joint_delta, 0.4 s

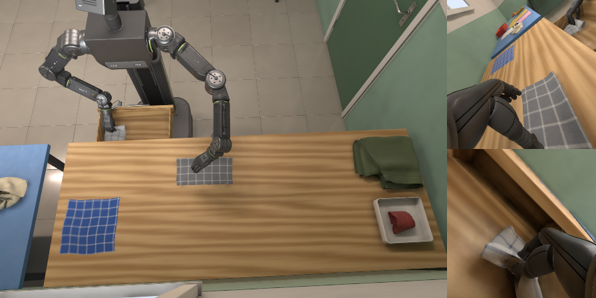R joints -10 52 -59 122 -31 -60 86, 276 -183 685, 9 0 -100, 100 0 9, 0, tips 13 29 106, 17 43 106, 3 42 106, -11 40 102, -23 42 91. L joints 72 51 -79 53 120 -69 -78, 588 351 888, 0 0 -100, -34 94 0, 81, tips 12 10 103, 18 -89 104, 3 -90 105, -11 -91 102, -23 -85 87. Torso joints 723. Base. Camera 1063 432 2217, -38 2 -92, 5 100 0

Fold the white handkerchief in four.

R504501500501513497492506t500502498i500506499m500506499r500508500l501508501 L500500500500500500500500t500500500i500499500m500500500r500500500l500498498 B500500500
